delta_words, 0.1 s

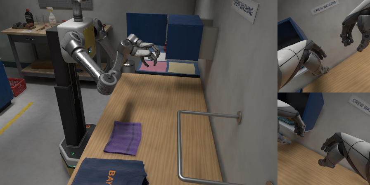R 92 607 1434, 44 89 12, 90 -42 -13, 36, tips 14 25 134, 25 77 135, 6 77 135, -11 77 131. L 123 607 1559, 48 81 -35, -77 58 28, 36, tips 14 -24 134, 25 -77 135, 7 -77 135, -11 -77 131. Base. Camera 1749, 0 51 86, 100 -1 0

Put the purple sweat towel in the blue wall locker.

R left 1 down 1 tipaway 0 open 1t500500500i500500500m500500500r500501500 L left 1 down 4 near 1 tipleft 1 close 1t500500500i500499500m500500500r500499500 B500500500
